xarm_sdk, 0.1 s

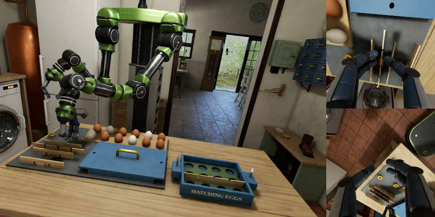R 467 -304 180, 11 -8 -99, -82 56 -14, 25, tips 0 -22 145, 12 20 146, -12 20 146. L 663 -10 94, -11 -3 -99, 97 23 -11, 13, tips 0 16 145, 12 -15 147, -12 -15 147. Base. Camera 1221 542 501, -91 -25 -32, -30 95 12
right.set_servo_cartesian([467.5, -304.1, 179.6, -172.0, -0.1, -124.2])
right.set_gripper_position(170)
right.move_thumb(0.0, -21.8, 145.2)
right.move_index(11.5, 20.5, 146.4)
right.move_middle(-11.5, 20.5, 146.4)
left.set_servo_cartesian([663.4, -10.1, 94.0, -173.7, 0.1, 103.1])
left.set_gripper_position(88)
left.move_thumb(0.0, 15.6, 145.3)
left.move_index(11.5, -14.6, 146.5)
left.move_middle(-11.5, -14.6, 146.7)
base.move(0.0, 0.0, 0.0)

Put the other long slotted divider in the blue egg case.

right.set_servo_cartesian([467.5, -304.2, 179.5, -172.0, -0.1, -124.2])
right.move_thumb(0.0, -22.1, 145.3)
right.move_index(11.5, 20.5, 146.1)
right.move_middle(-11.5, 20.5, 146.1)
left.set_servo_cartesian([666.6, -23.5, 77.6, -173.7, 0.1, 103.1])
left.set_gripper_position(87)
left.move_thumb(0.0, 15.7, 145.3)
left.move_index(11.5, -14.1, 146.6)
left.move_middle(-11.5, -14.3, 146.6)
base.move(0.0, 0.2, 0.0)
